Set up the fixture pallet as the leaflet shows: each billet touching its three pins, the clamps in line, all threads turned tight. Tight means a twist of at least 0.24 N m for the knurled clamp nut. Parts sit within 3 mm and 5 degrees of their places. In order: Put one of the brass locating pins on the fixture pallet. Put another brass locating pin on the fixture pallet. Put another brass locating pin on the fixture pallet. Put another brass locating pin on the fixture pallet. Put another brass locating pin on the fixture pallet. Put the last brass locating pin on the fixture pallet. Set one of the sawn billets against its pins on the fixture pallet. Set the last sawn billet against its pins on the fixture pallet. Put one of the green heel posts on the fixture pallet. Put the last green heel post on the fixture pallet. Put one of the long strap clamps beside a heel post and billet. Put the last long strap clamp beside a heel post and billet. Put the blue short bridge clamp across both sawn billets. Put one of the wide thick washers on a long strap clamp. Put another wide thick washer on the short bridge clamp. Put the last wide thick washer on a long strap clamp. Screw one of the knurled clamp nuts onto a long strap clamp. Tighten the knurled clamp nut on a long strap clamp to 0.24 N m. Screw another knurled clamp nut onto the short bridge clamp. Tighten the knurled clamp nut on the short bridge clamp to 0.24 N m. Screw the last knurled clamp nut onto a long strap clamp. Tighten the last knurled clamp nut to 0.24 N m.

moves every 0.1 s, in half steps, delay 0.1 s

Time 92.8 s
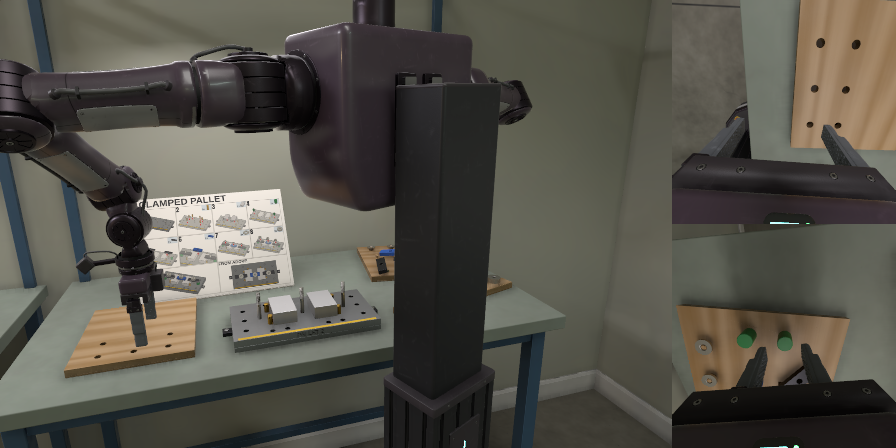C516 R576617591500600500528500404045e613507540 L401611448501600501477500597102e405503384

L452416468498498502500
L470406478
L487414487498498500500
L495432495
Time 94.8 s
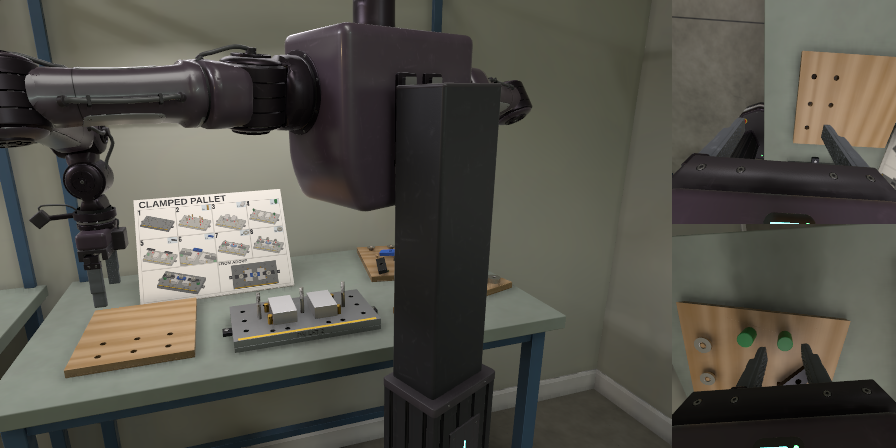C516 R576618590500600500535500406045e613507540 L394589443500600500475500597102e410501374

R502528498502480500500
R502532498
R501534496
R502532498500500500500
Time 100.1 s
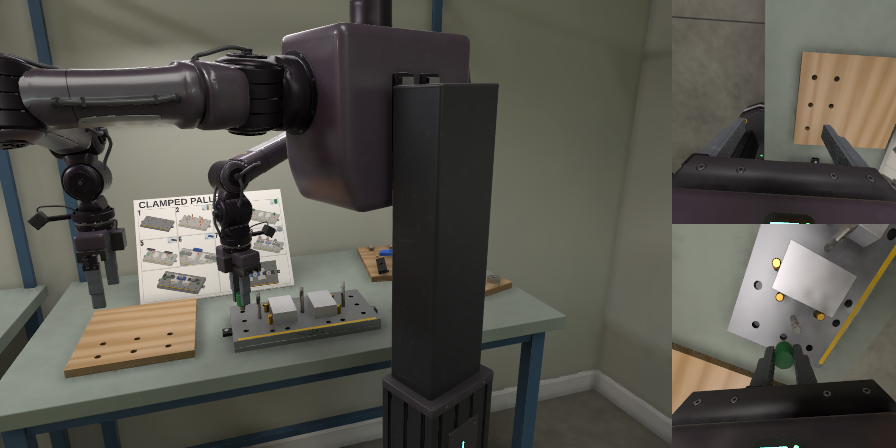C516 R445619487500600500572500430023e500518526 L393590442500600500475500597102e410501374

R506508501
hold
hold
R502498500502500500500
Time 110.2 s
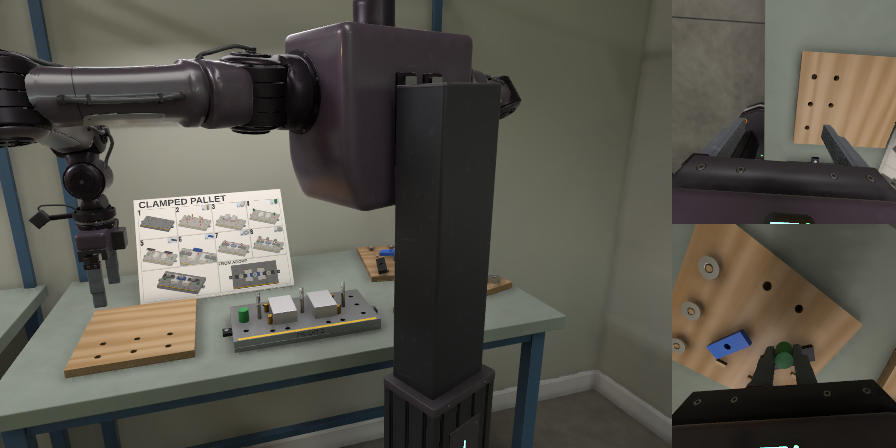C516 R560617581500600500572500431023e608504545 L393589442500600500475500597102e411501374

R443496408e492496508
R445496408
R445496408
R446498405
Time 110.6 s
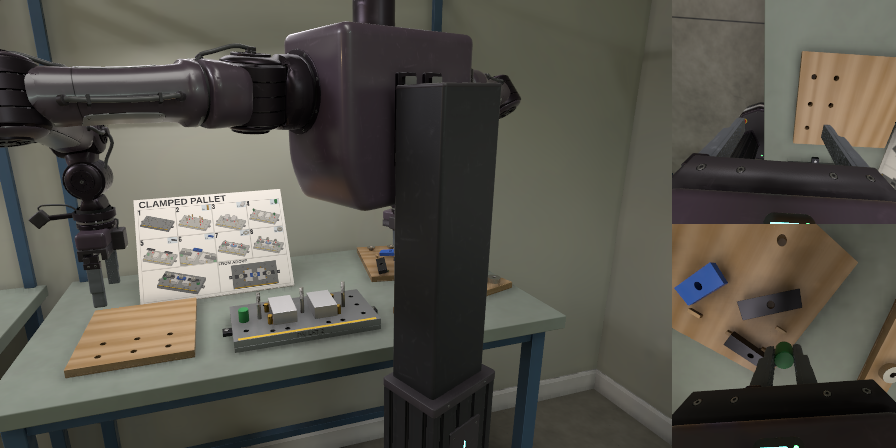C516 R547617561500600500572500431023e606504546 L393589442500600500475500597102e410501374

R442496406
R444496406
R445496408e438510534
R445496408
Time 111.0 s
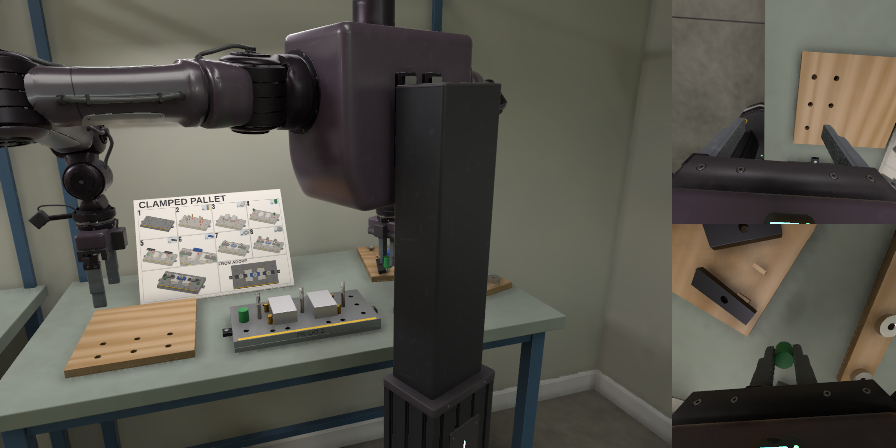C516 R534616541500600500572500431023e596507552 L393589442500600500475500597102e410501374

R445496408
R446496405
R445496408
R447498409
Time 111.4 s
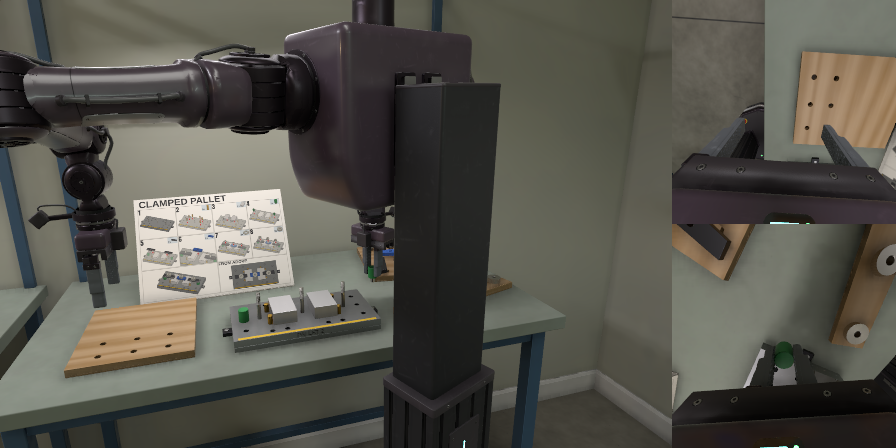C516 R522615521500600500572500431023e576513559 L393589442500600500475500597102e411501374

R451502419e389530506
R466518440
R482532465
R495532485
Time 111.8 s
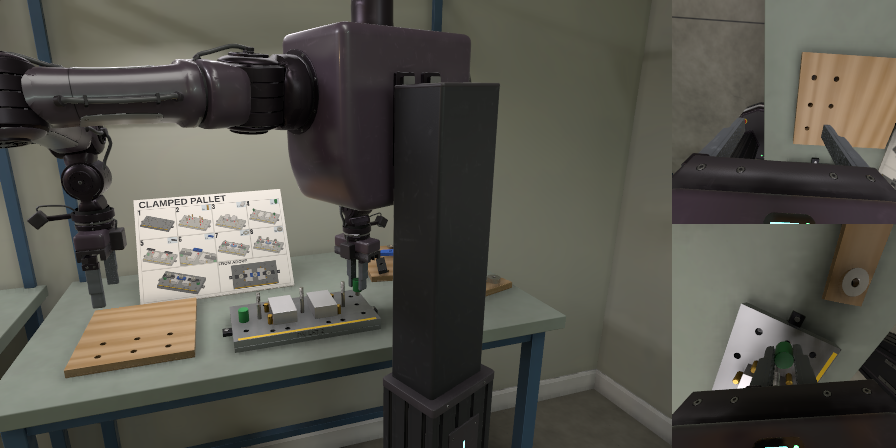C516 R513619507500600500572500431023e558520559 L393590442500600500475500597102e411501374

R503526497
R504524501
R502524500
R500514500
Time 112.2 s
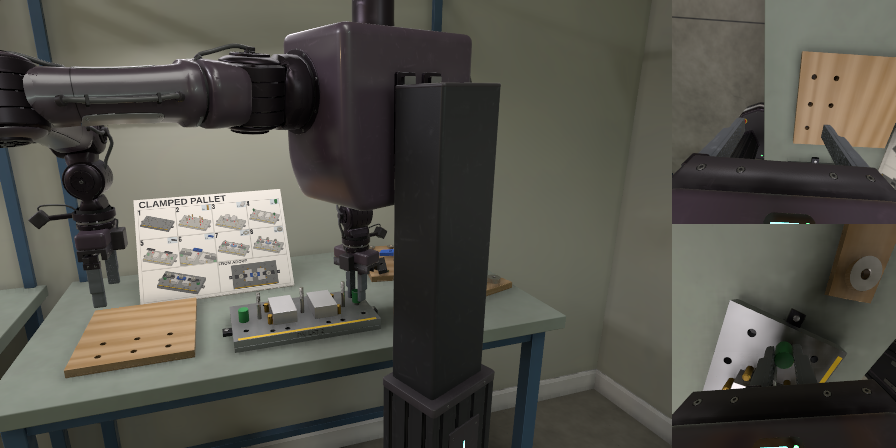C516 R513625507500600500572500431023e558523557 L393589442500600500475500597102e411501374

hold
hold
hold
R502500500500500502517
hold
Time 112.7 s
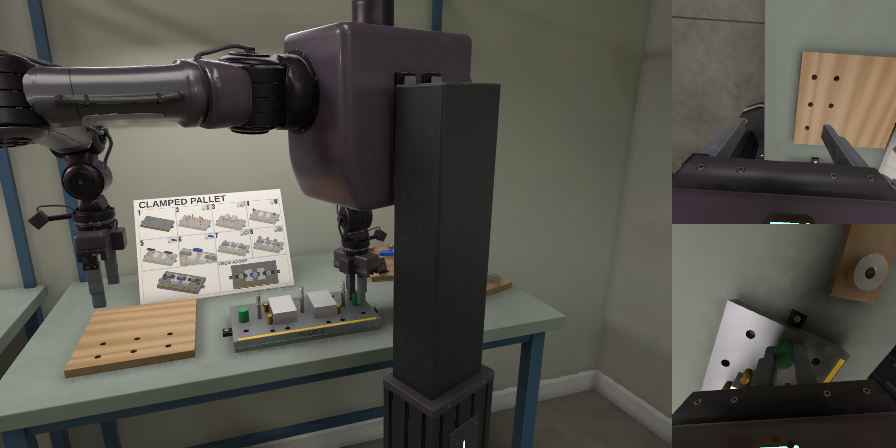C516 R513626507500600500572500431023e558524557 L393589442500600500475500597102e411501374

hold
hold
hold
hold
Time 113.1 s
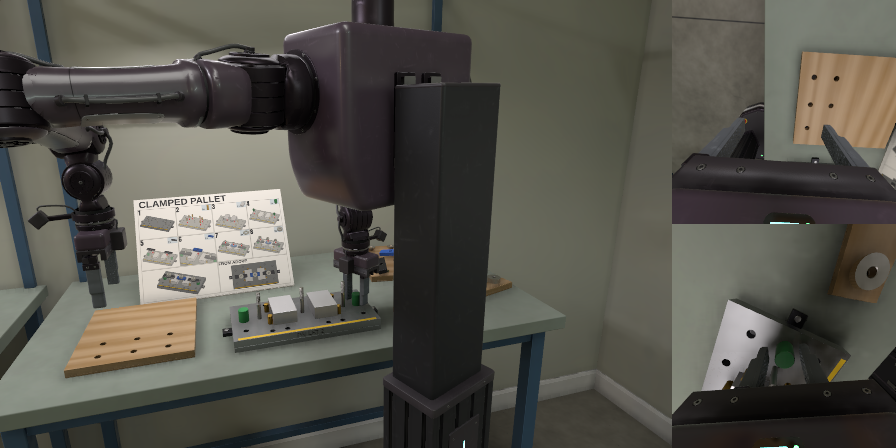C516 R513626507500600500572500431040e558524557 L393590442500600500475500597102e411501374

R504486499
R504464499
R504448509500496500500
R509444523500486500500
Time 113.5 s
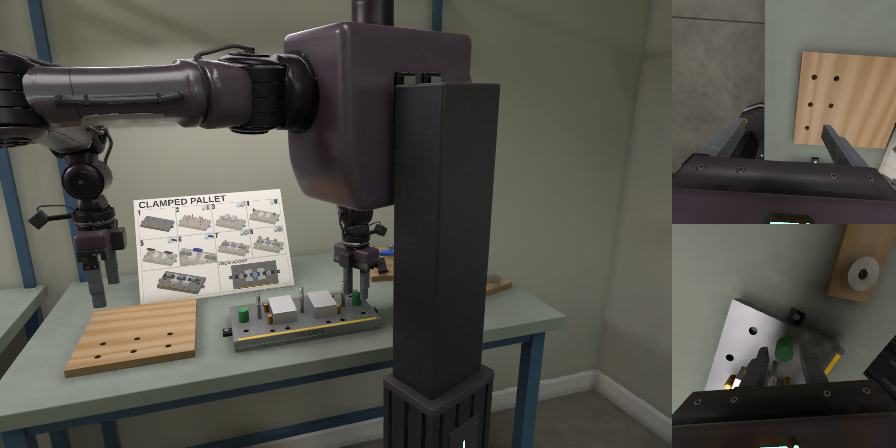C516 R513619508500600500573500432040e559520558 L393589442500600500475500597102e411501374

R518456543500478500503
R528478570500476500500e564454504
R534492589500474500500
R536498597500474500500
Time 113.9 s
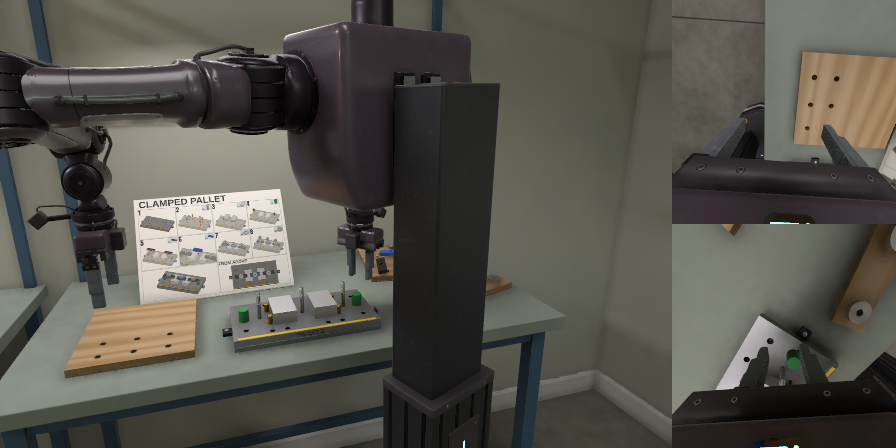C516 R518613522500600500584500446040e573511559 L393590442500600500475500597102e411501374

R536500598500474500500
R534500599500474500500
R534498597500472500500
R534498597502472500500
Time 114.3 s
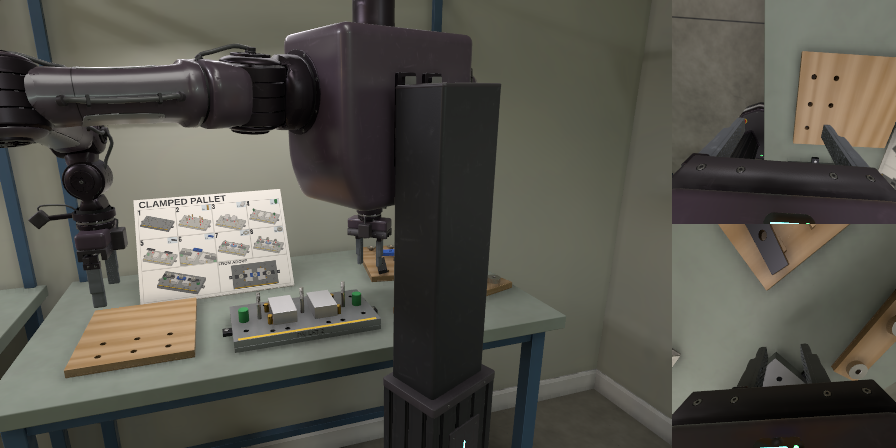C516 R525613544500600500593500464043e589506556 L393589442500600500475500597102e411501374

R534498597502474500500e528484490
R534498597500474500500e517486492
R533502593500474500500e511492495
R531506583500474500500e502494500
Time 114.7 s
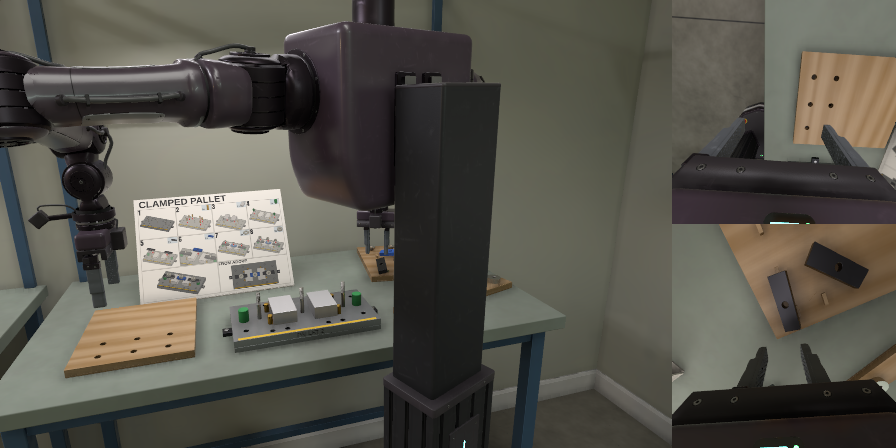C516 R532613565500600500599500483043e594503554 L393589442500600500475500597102e411501374

R525514564502478500500
R514526536502482500500
R507528513500488500500
hold
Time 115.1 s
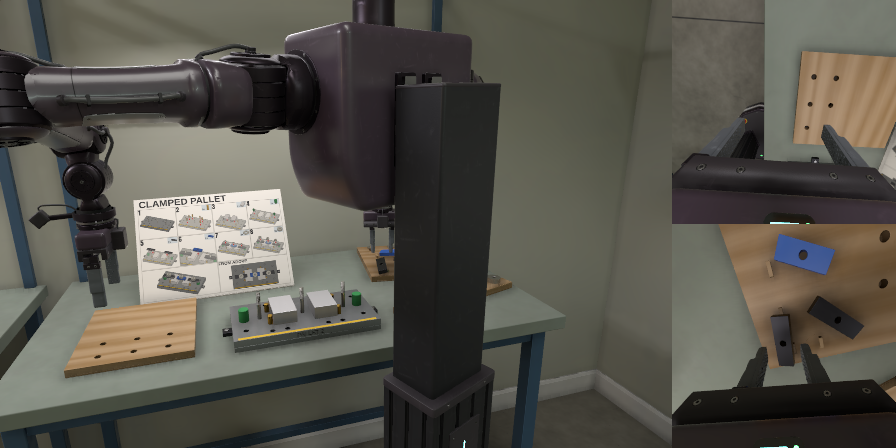C516 R536618575500600500600500497043e592504554 L393589442500600500475500597102e411501374

R502502498
hold
hold
hold
hold
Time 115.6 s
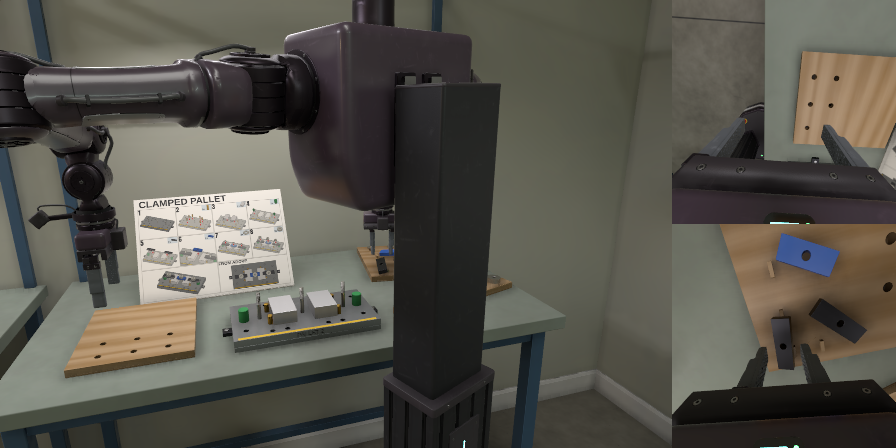C516 R536618575500600500600500497043e592504554 L393589442500600500475500597102e411501374

hold
R503500497
hold
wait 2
R500500500504500489500
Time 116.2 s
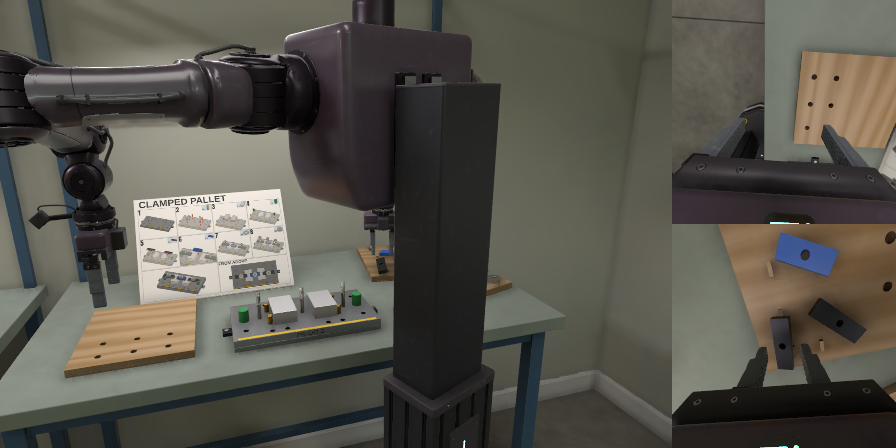C516 R536619574500600500600500497043e592504554 L393589442500600500475500597102e411501374

R498502500505498478500
R496508501506498472500
R496512499506498470500
R498520498505498476500
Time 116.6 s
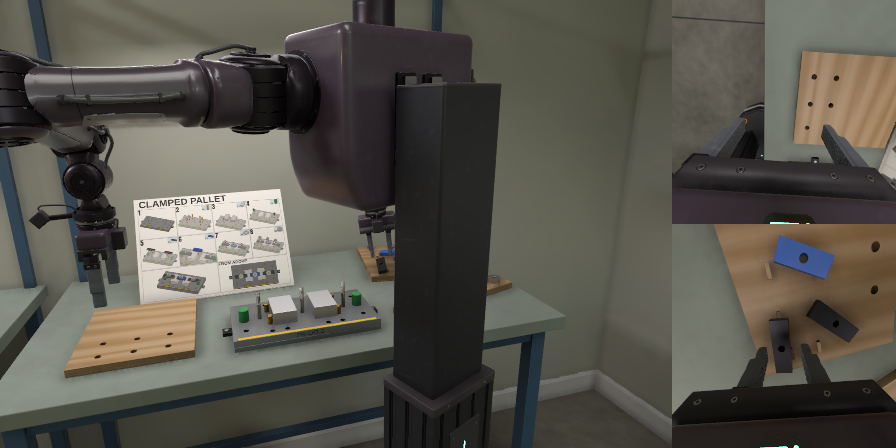C516 R535620575519598504598481498043e578506559 L393589442500600500475500597102e411501374

R502528498504500483500
R506530501502500491500
R508528500
R508516500
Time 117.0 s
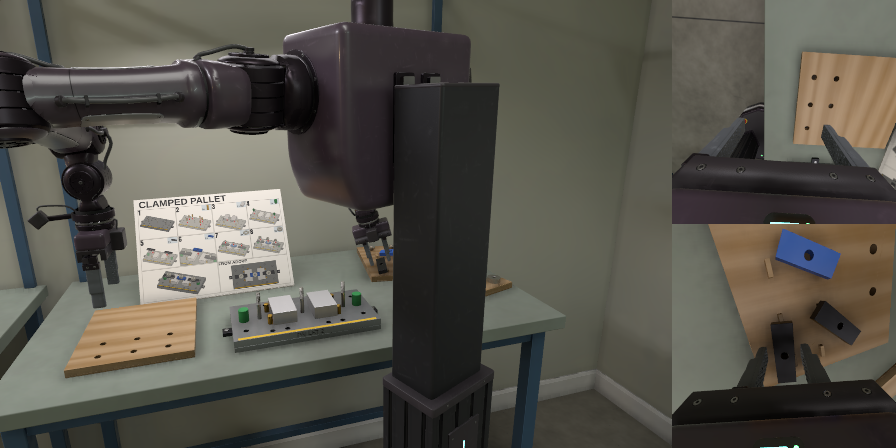C516 R536627575527596505596473498043e571510560 L393589442500600500475500597102e411501374

R504504499500500500500
hold
R500498500500500500460
R502498500500500500460
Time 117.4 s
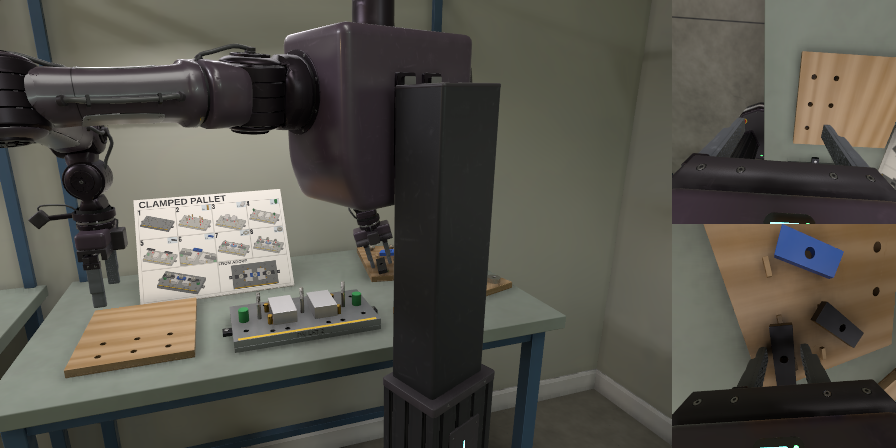C516 R536627575527596505596473498043e570510560 L393589442500600500475500597102e411501374

R502500500500500500460
R502500500500500500463
hold
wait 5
R499478496498492502500
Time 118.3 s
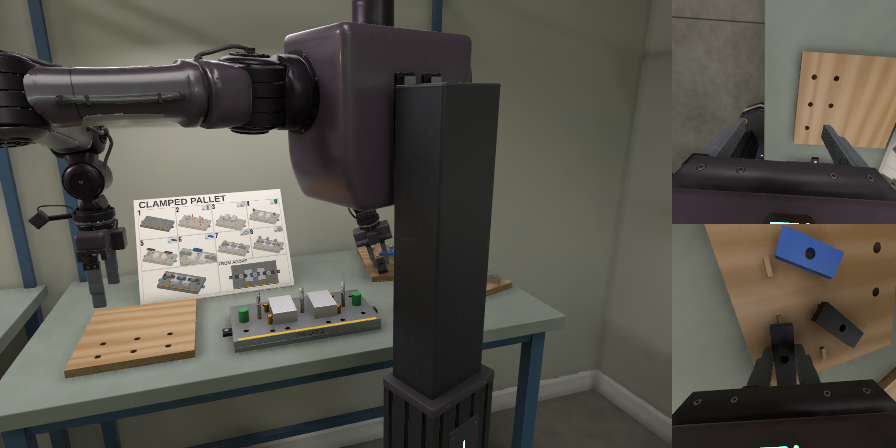C516 R536627575527596505596473498028e570510560 L393589442500600500475500597102e411501374

R494456491497484503500
R480452476492476502500
R464462457490470502500
R447472444491466504500
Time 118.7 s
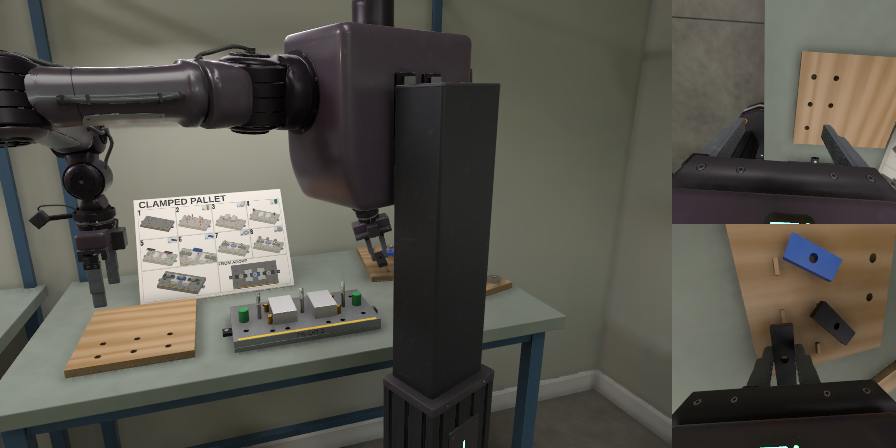C516 R533620571525597505596475513028e572506560 L394589442500600500475500597102e411501374

R441482437491464504500
R438486434490464502500
R438486434490464502500
R440486433491464504500
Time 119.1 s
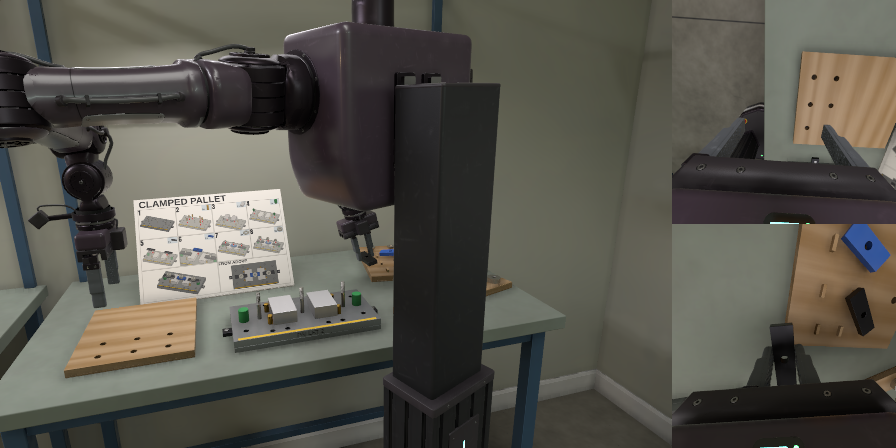C516 R519616558521598505589479540028e563506561 L393589442500600500475500597102e411501374

R442486433491464506500e444498498
R440486433493464504500e440498497
R438486434493464504500e437502494
R438486434493464504500e441498493
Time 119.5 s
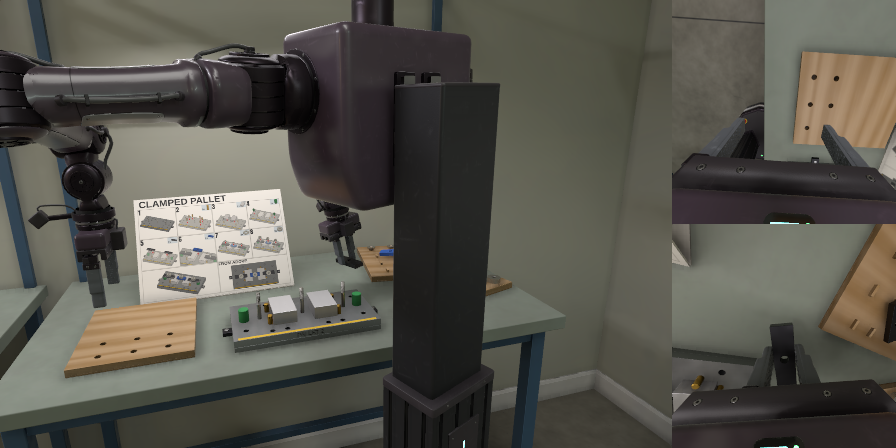C516 R505613543517598504575485564028e550506560 L393590442500600500475500597102e411501374

R441484435493464506500e440496489
R441484435493464506500e435496484
R441486435493464506500
R441486435495464505500
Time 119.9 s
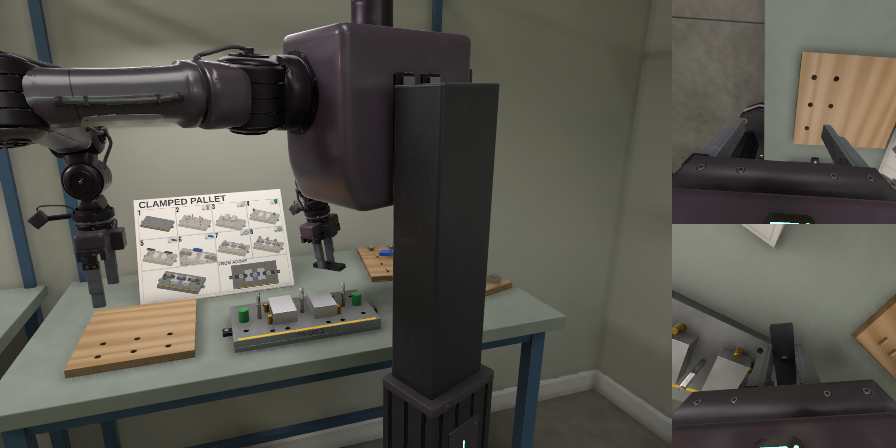C516 R491610529513599503555491583028e537505557 L393589442500600500475500597102e411501374

R440486433495464505500
R440486433495462505500
R438486434495462505500
R438484434495464505500
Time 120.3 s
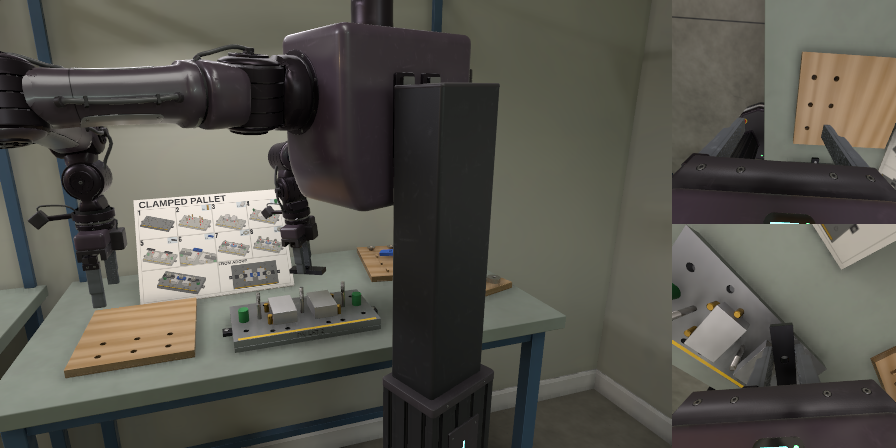C516 R477608514508600502529496596028e522505550 L393590442500600500475500597102e411501374

R441484435497464505500
R441484435497464507500
R441486435497462507500
R443490439497462505500
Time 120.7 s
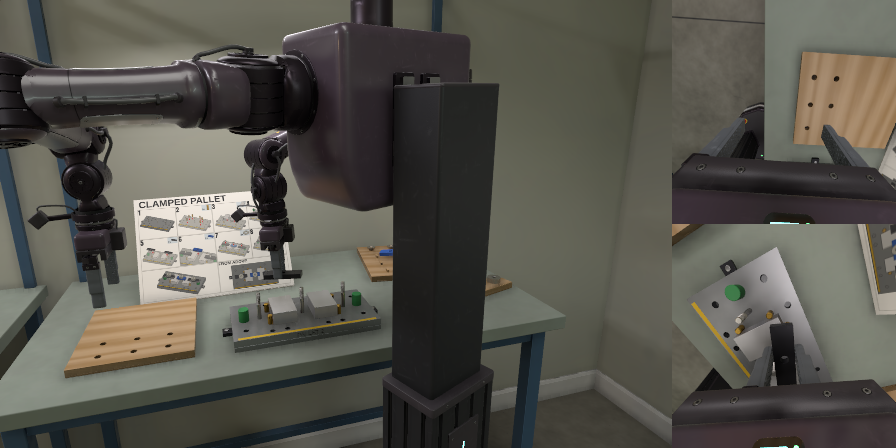C516 R463605500504600501501499600028e510505541 L393590442500600500475500597102e411501374

R449496444497464505500
R467512460497470505500
R485526481499478504500
R497518497499488504500
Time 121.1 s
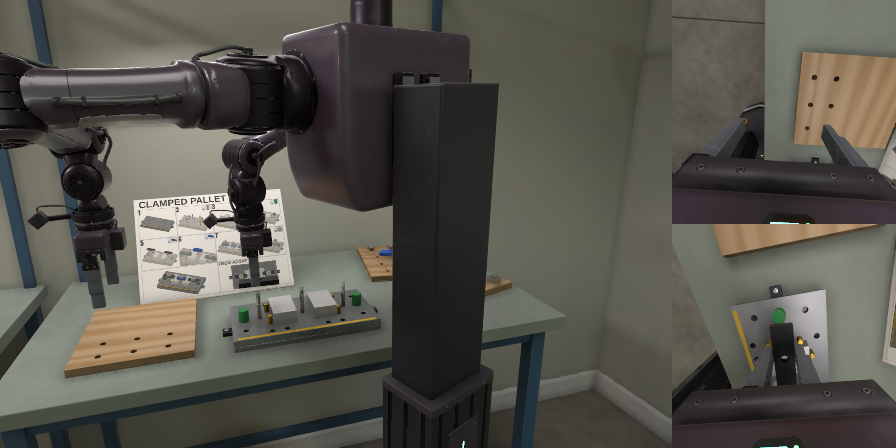C516 R453607489501600500476500597028e503506533 L393590442500600500475500597102e411501374

R502504502
R504498501
hold
R503496497502500500500
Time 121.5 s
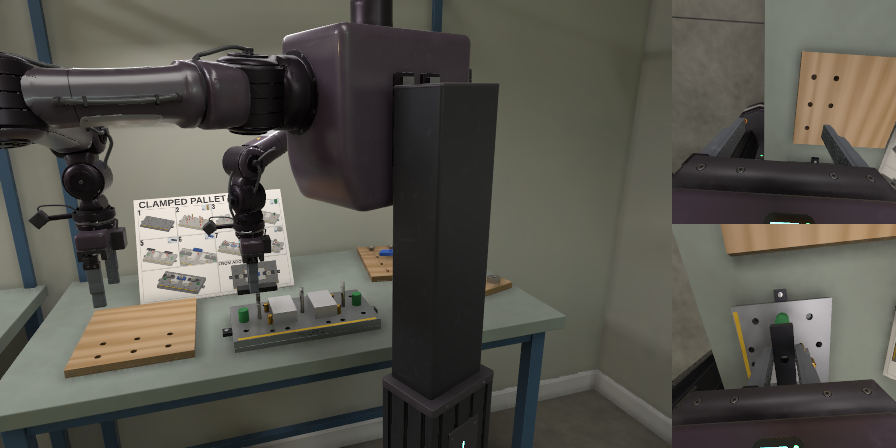C516 R453609490500600500473500596028e503506533 L393589442500600500475500597102e411501374

hold
R504498499
R504500499
R504504499
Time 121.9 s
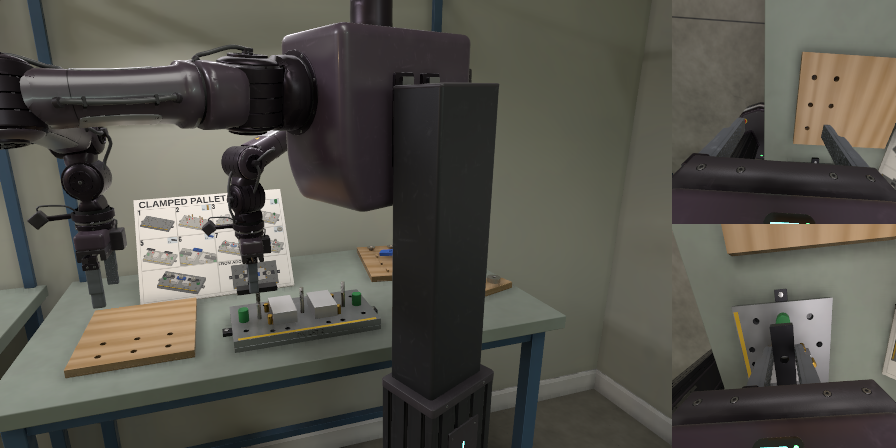C516 R453609489500600500473499596028e502506533 L393590442500600500475500597102e411501374

R504510499
R504522499
R502532500
R502536500
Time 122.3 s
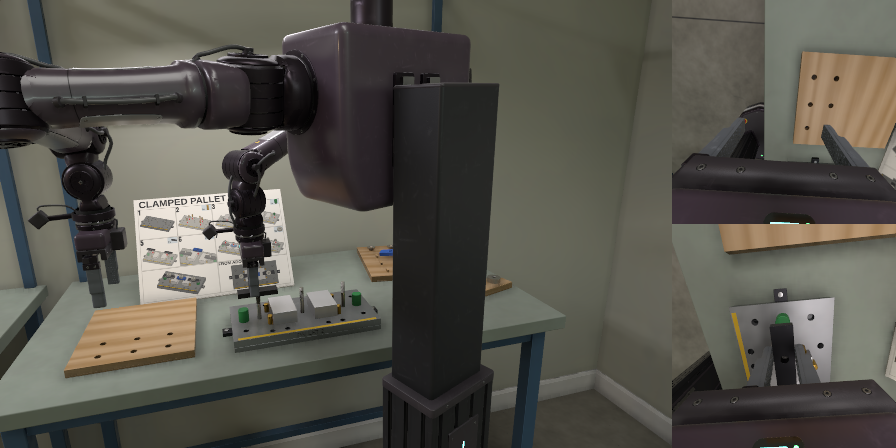C516 R453613489500600501473499596028e502509532 L393589442500600500475500597102e411501374

R504532499
R504520499
R504508499
hold
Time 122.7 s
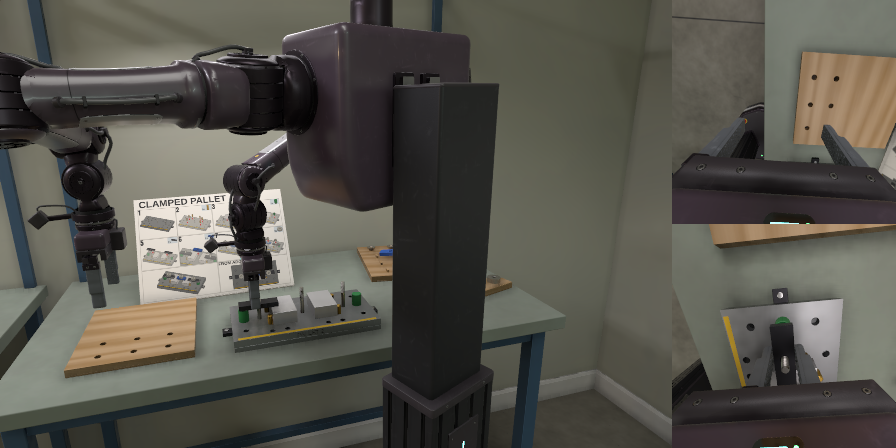C516 R453619489500600501473499596028e502512531 L393589442500600500475500597102e411501374

hold
R502500500498500500514
hold
R502500500500500500500
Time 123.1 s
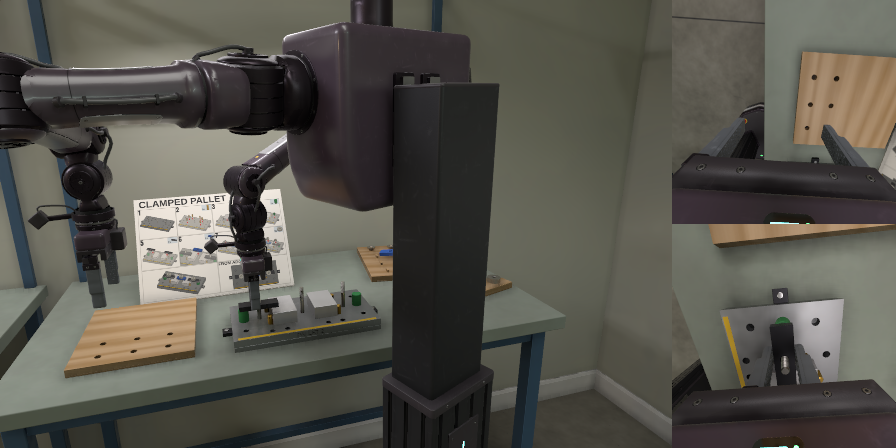C516 R453619489500600500473500596028e502512531 L393589442500600500475500597102e411501374

hold
hold
hold
R504484501
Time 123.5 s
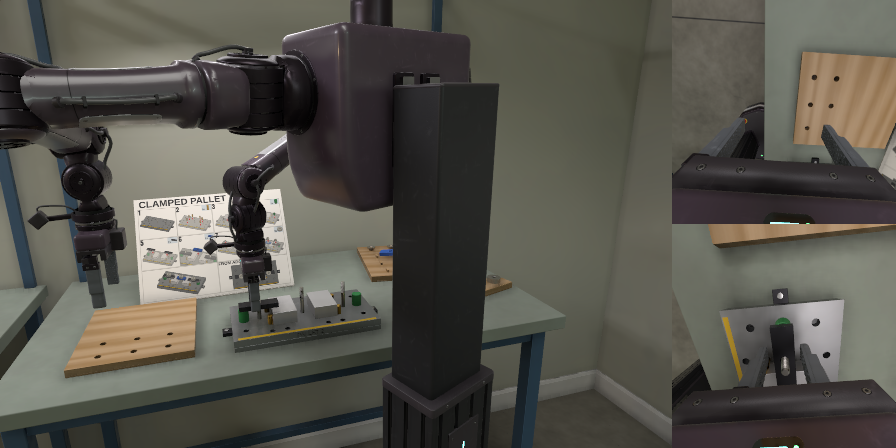C516 R453619489500600500473500596042e501512530 L393590442500600500475500597102e411501374

R506460501500502500500
R519450512500508500500e511468520
R539458530500514502500
R560474548500518502500
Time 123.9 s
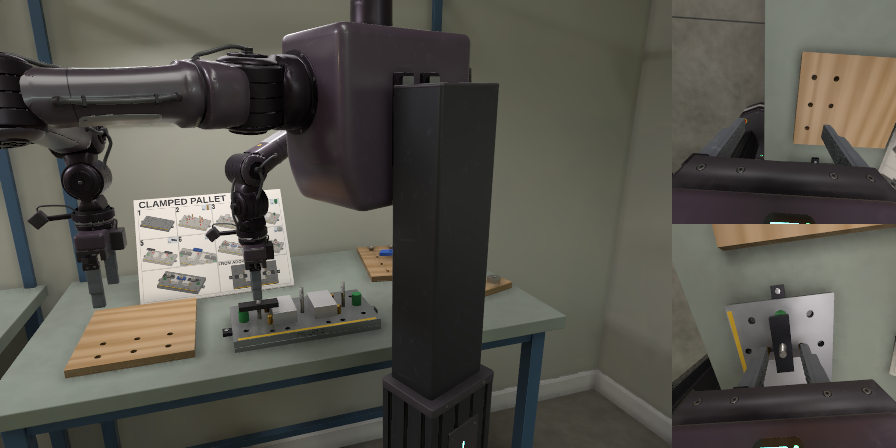C516 R456611492499600501478499598042e505506536 L393590442500600500475500597102e410501374

R576488563500518502500
R583494570502518502500
R585498571502518502500
R585498569500518502500
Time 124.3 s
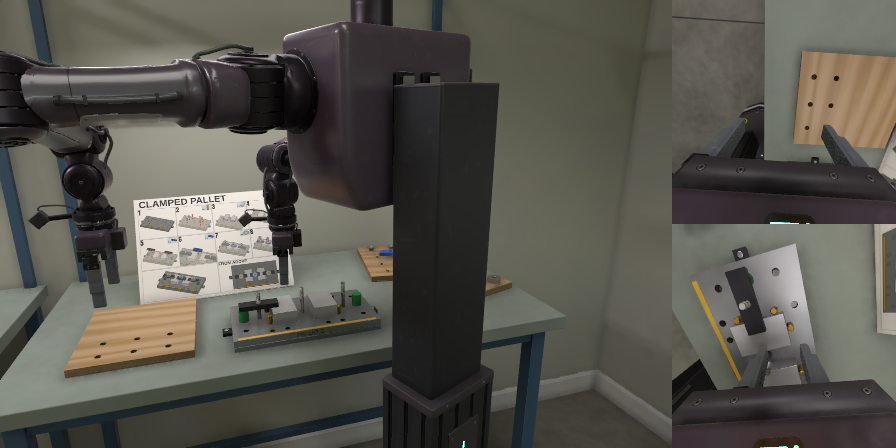C516 R474609507498600502492498600042e522504550 L393589443500600500475500597102e410501374

R583498570500520502500
R583498570502520502500e593482539
R583498570502518502500e597480530 Le495496505
R585498569500518502500e606484524
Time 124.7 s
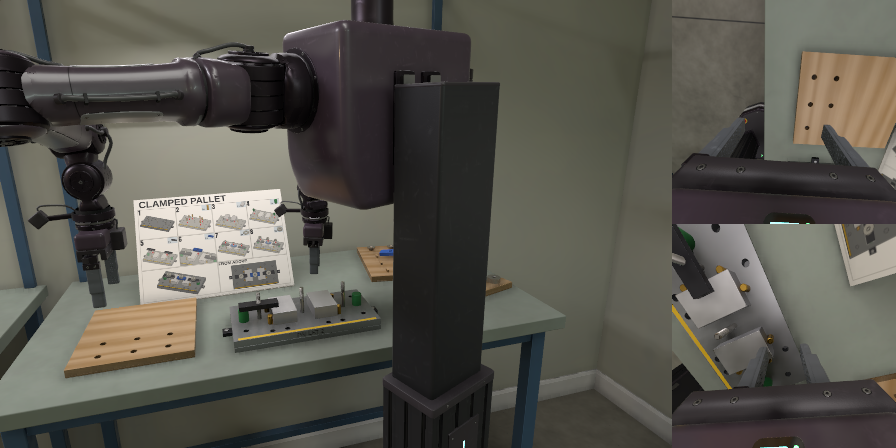C516 R491608523496600503507497600042e544500559 L393589442500600500475500597102e411501374

R585498571500518502500
R585496569500518502500
R585496569500520502500e626506495
R583498570500520502500e627516482
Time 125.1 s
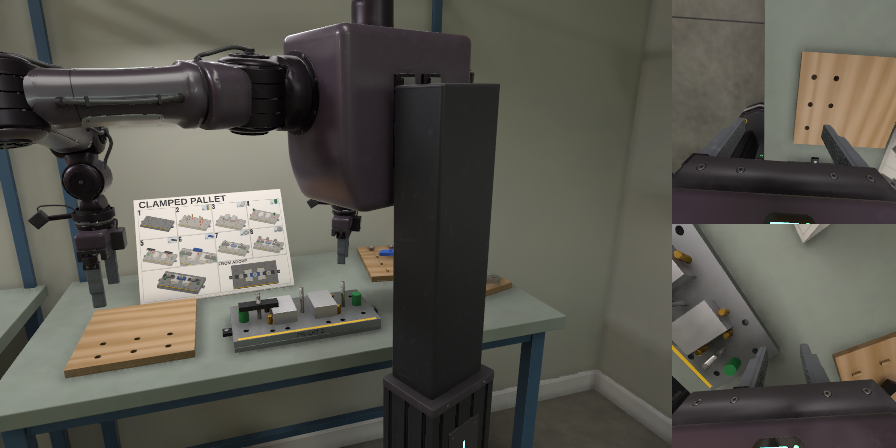C516 R510608538495600504522497598042e571499561 L393589442500600500475500597102e411501374

R585500571500518502500e623514471
R585498571500518502500e610508461
R585498571502520502500
R583498570502520502500
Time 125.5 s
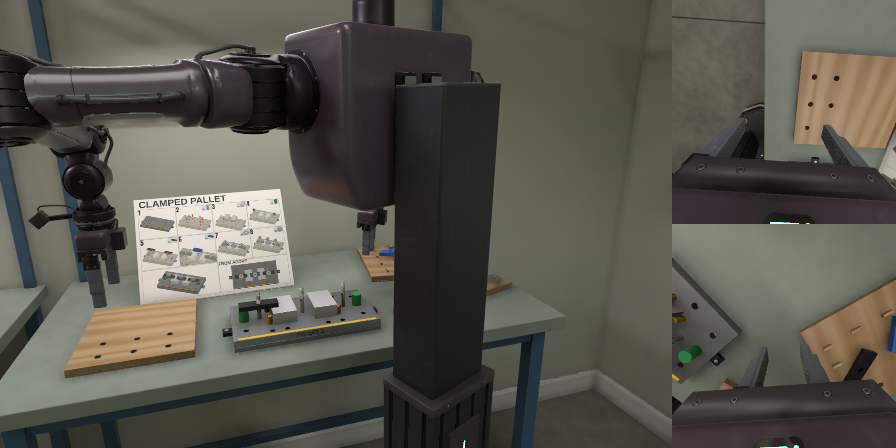C516 R528608554494600505536497593042e597501552 L393589442500600500475500597102e411501374

R583498570500518502500
R584496572500518502500
R583496570501520504500
R578508565501520504500
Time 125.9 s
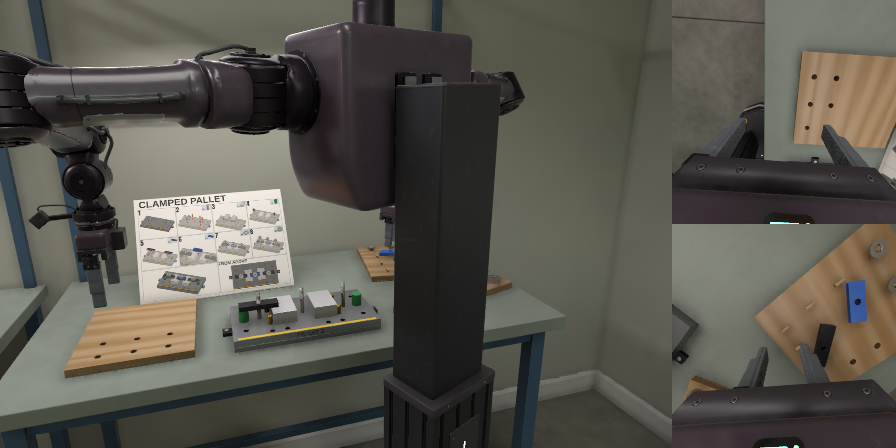C516 R546607570492600506549498587042e612502541 L393589442500600500475500597102e411501374

R570524558500520502500
R550538542500518502500
R527544521500514502500
R510536506500508502500
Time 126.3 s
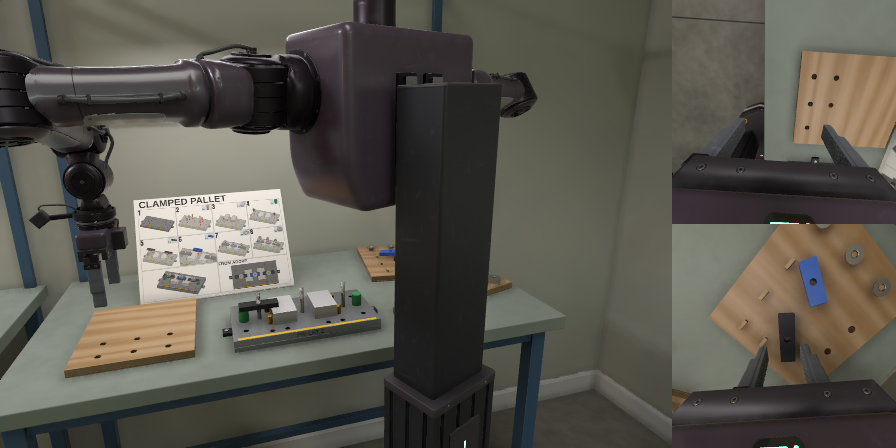C516 R558615579492599507560500580042e614503539 L394589443500600500475500597102e410501374

R502516500
R502500498502502500500
hold
hold
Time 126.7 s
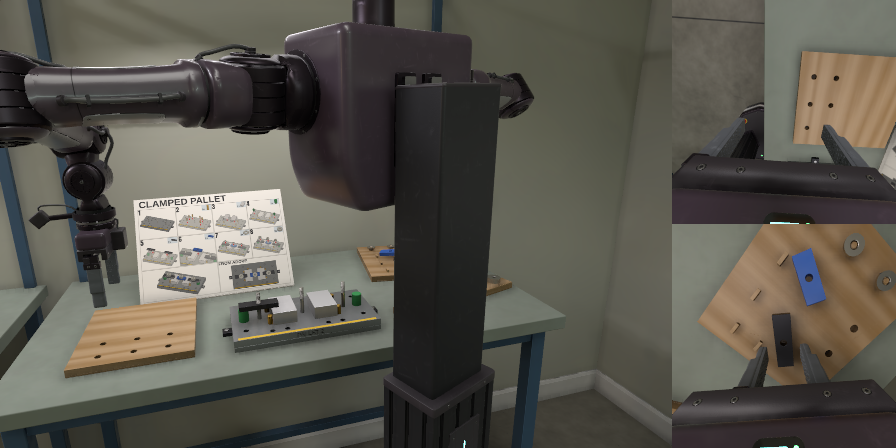C516 R558617579492599508562499579042e613503540 L393589442500600500475500597102e411501374

R500514498503500497500
R500530500507502494500
R500536500507502494500
R500536500507502494500
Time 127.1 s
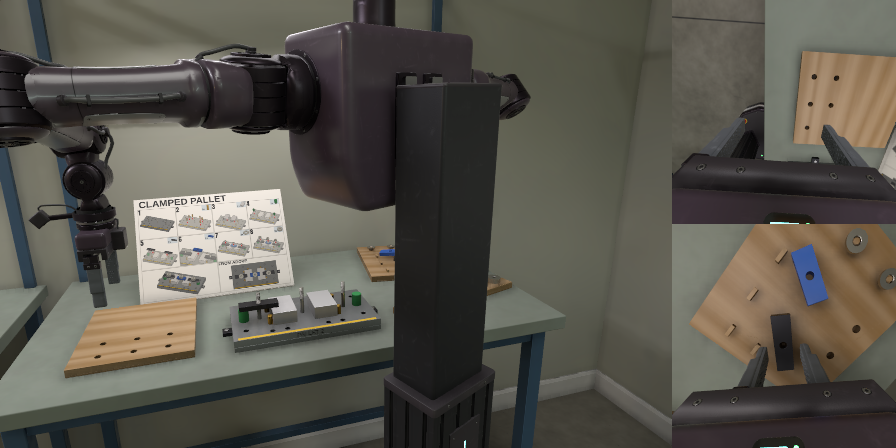C516 R558622580495599511562494578042e610504543 L393589442500600500475500597102e410501374

R500532498
R500524500
R502512500
hold
